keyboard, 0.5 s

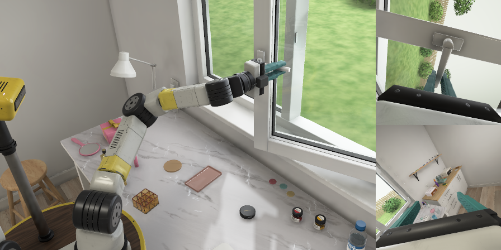R -492 570 322, 96 23 -15, -22 32 -92, 110. L 261 540 1155, 83 2 56, 2 -100 1, 17. Camera 1906, -5 54 84, 100 10 0

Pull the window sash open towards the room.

L> a30 s61 q6 x17
